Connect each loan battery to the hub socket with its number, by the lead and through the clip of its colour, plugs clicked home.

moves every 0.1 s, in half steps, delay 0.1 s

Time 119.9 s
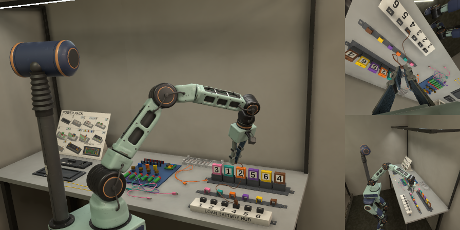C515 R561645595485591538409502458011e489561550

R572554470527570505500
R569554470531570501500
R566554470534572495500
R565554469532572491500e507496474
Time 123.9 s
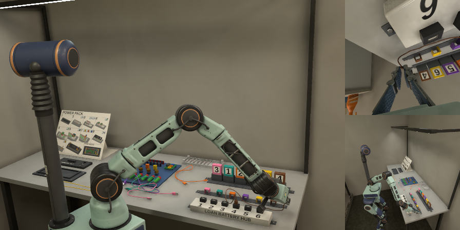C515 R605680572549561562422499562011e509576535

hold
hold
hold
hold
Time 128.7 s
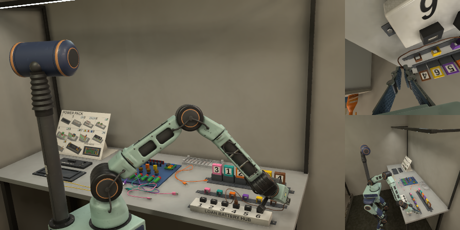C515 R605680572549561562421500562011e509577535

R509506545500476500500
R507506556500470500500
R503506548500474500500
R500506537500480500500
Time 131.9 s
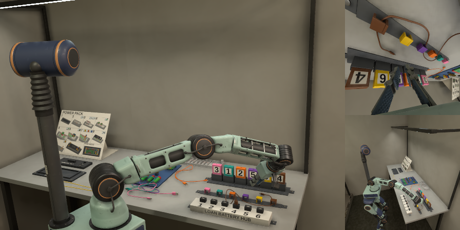C515 R581676614473576558412504453020e517608552

R436480513462444477500
R436492513466448475500e439446582
R434508514471454472500
R437522514475460470500
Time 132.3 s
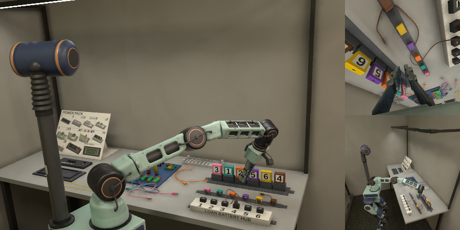C515 R568672617473593523438501422014e504598569

R449522506481470476500
R468516504488478484500
R485510502494490492500
hold
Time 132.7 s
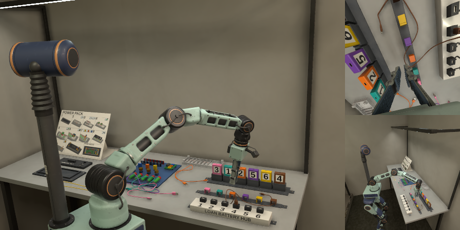C515 R558677618485598508456500410014e491588578

R500500500500500500500
hold
R500500500
hold
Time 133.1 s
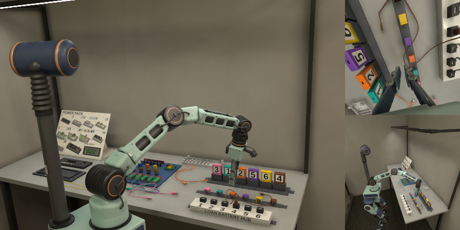C515 R558677619485599507456500410014e491588578

hold
hold
hold
hold
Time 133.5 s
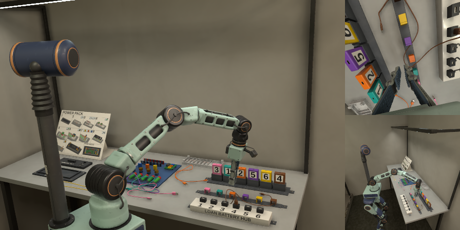C515 R558677618485599507456500410014e491588578

hold
hold
hold
hold
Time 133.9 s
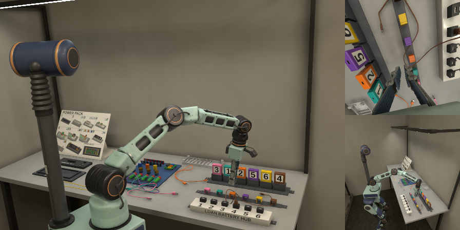C515 R558677618485599508456500410014e491588578

hold
hold
hold
hold
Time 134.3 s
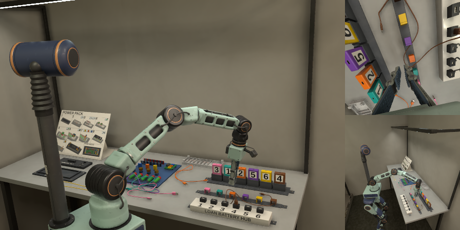C515 R558677618485599508456500410014e491588578

hold
hold
hold
hold
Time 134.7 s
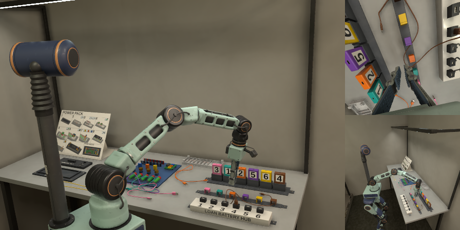C515 R558677618485599508456500410014e491588578

hold
hold
hold
hold
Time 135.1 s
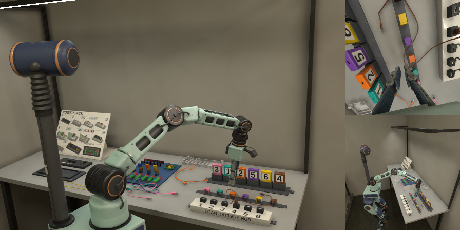C515 R558677618485599508456500410014e491588578

hold
hold
hold
hold
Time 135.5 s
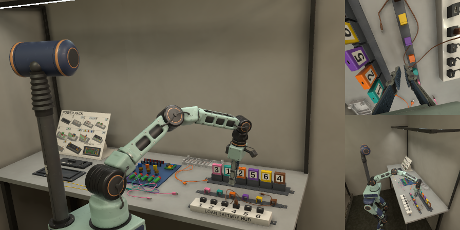C515 R558677618485599508456500410014e491588578

hold
hold
hold
hold
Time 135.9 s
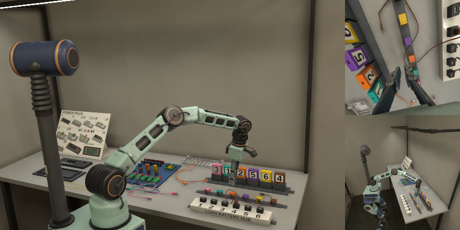C515 R558677618485599508456500410014e491588578

hold
hold
hold
hold
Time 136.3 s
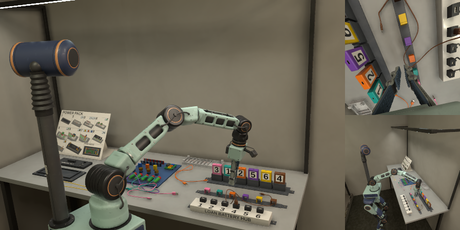C515 R558677618485599508456500410014e491588578

hold
hold
hold
hold
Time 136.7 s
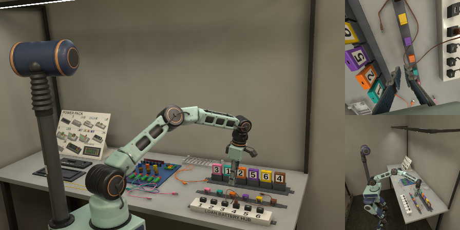C515 R558677618485599508456500410014e491588578

hold
hold
hold
hold
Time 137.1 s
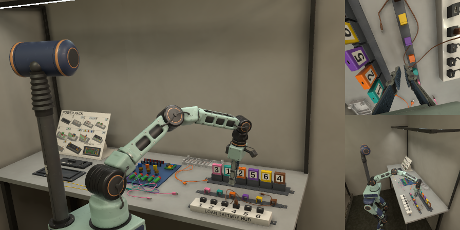C515 R558677618485599508456500410014e491588578

hold
hold
hold
hold
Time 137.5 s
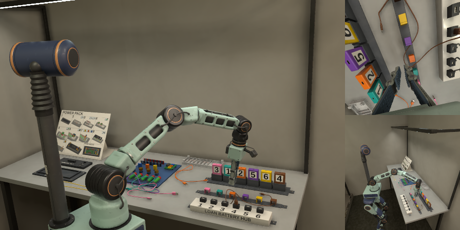C515 R558677618485599508456500410014e491588578

hold
hold
hold
hold
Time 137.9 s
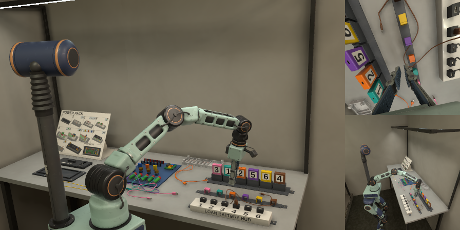C515 R558677618485599508456500410014e491588578

hold
hold
hold
hold
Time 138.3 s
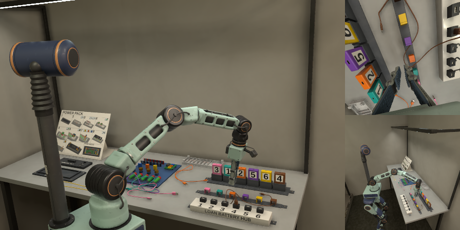C515 R558677618485599508456500410014e491588578

hold
hold
hold
hold
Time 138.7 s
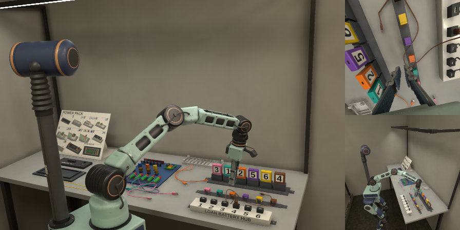C515 R558677618485599508456500410014e491588578

hold
hold
hold
hold
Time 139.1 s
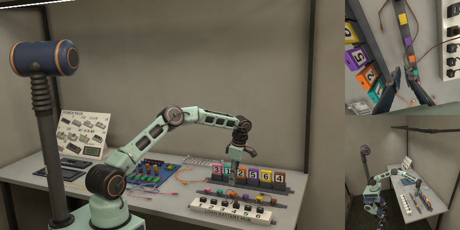C515 R558677618485599508456500410014e491588578

hold
hold
hold
hold
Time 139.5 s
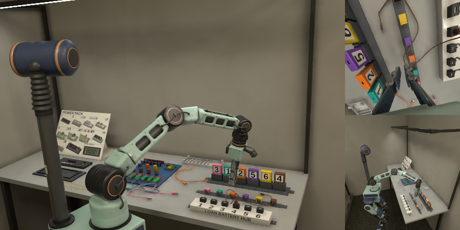C515 R558677618485599508456500410014e491588578

hold
hold
hold
hold
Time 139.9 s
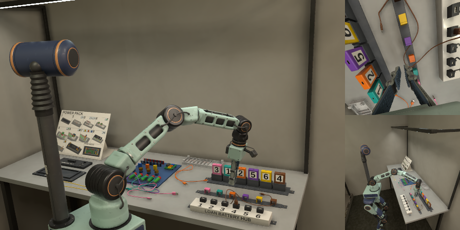C515 R558677618485599508456500410014e491588578

hold
hold
hold
hold
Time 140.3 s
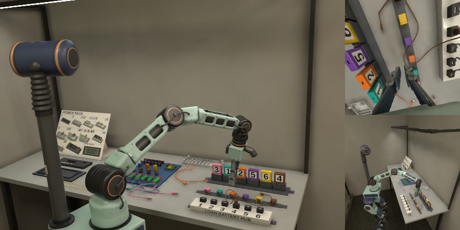C515 R558677618485599508456500410014e491588578

hold
hold
hold
hold
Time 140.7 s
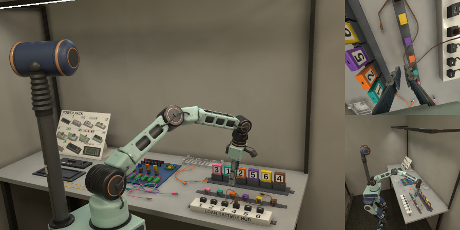C515 R558677618485599508456500410014e491588578

hold
hold
hold
hold
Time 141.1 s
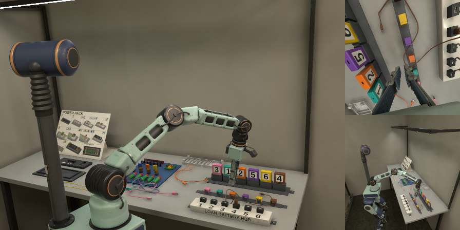C515 R558677618485599508456500410014e491588578

hold
hold
hold
hold
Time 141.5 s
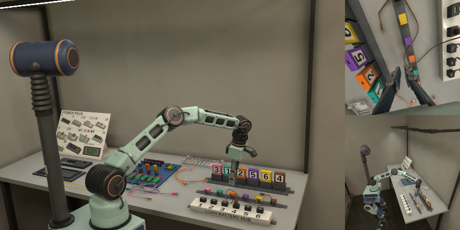C515 R558677618485599508456500410014e491588578

hold
hold
hold
hold
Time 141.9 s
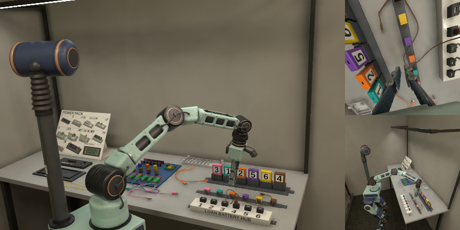C515 R558677618485599508456500410014e491588578

hold
hold
hold
hold
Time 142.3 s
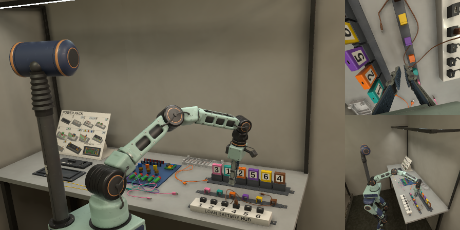C515 R558677618485599508456500410014e491588578

hold
hold
hold
hold
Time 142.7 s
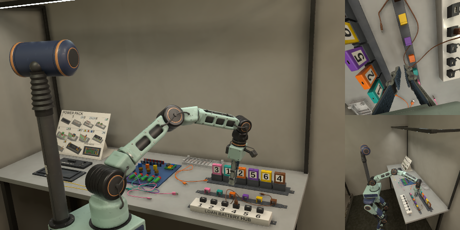C515 R558677618485599508456500410014e491588578

hold
hold
hold
hold
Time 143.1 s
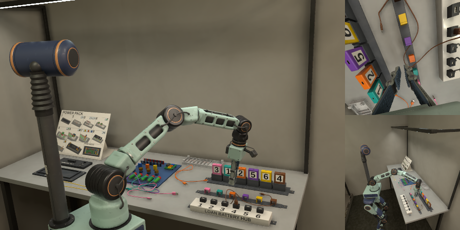C515 R558677618485599508456500410014e491588578

hold
hold
hold
hold
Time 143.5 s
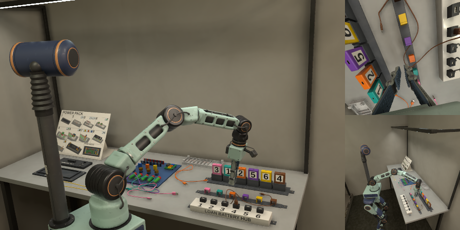C515 R558677618485599508456500410014e491588578

hold
hold
hold
hold
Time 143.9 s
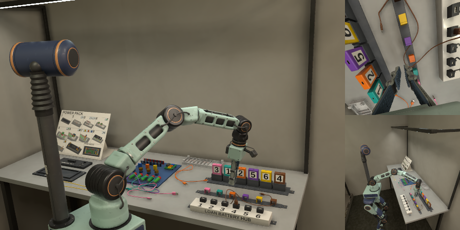C515 R558677618485599508456500410014e491588578

hold
hold
hold
hold
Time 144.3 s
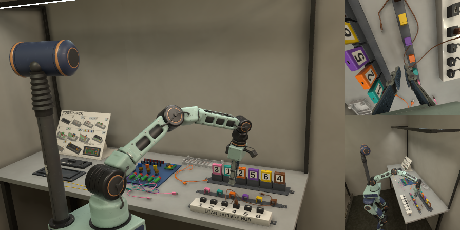C515 R558677618485599508456500410014e491588578

hold
hold
hold
hold
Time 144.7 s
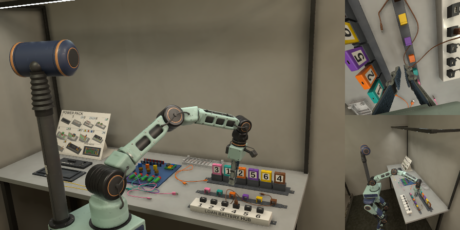C515 R558677618485599508456500410014e491588578

hold
hold
hold
hold
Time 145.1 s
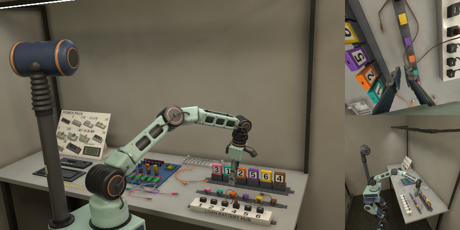C515 R558677618485599508456500410014e491588578

hold
hold
hold
hold
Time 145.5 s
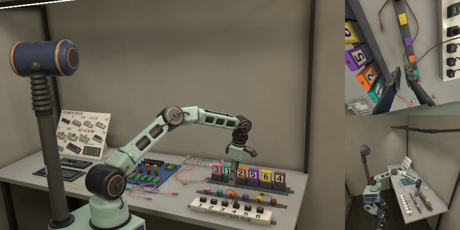C515 R558677618485599508456500410014e491588578

hold
hold
hold
hold
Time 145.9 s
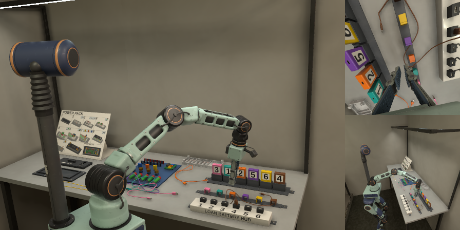C515 R558677618485599508456500410014e491588578

hold
hold
hold
hold
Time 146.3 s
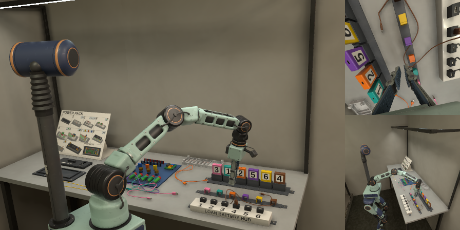C515 R558677618485599508456500410014e491588578

hold
hold
hold
hold
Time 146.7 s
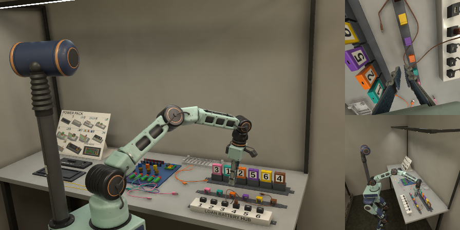C515 R558677618485599508456500410014e491588578

hold
hold
hold
hold
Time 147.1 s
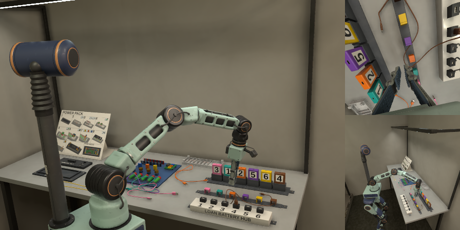C515 R558677618485599508456500410014e491588578

hold
hold
hold
hold
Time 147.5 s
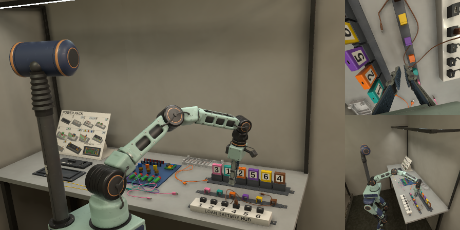C515 R558677618485599508456500410014e491588578

hold
hold
hold
hold
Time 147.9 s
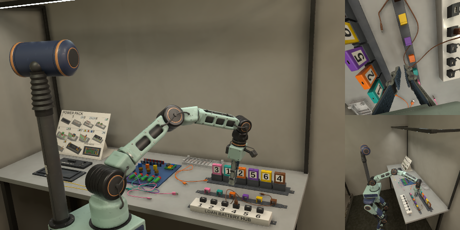C515 R558677618485599508456500410014e491588578

hold
hold
hold
hold
